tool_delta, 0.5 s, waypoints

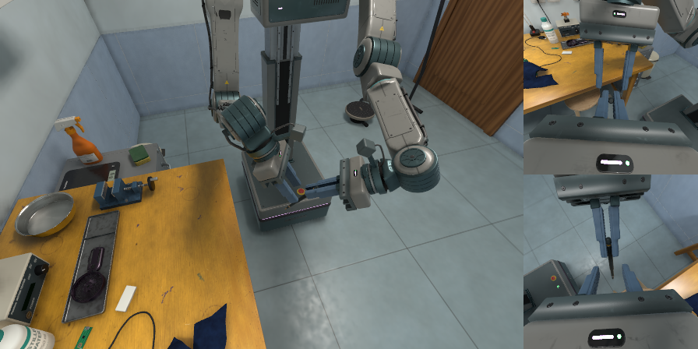R 62 452 354, 50 85 -17, -23 -5 -97, 41. L 102 446 343, -84 52 17, 23 5 97, 8. Camera 625, -2 75 67, 100 3 0

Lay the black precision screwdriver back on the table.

R500501522499501500495 L500500500500500500497
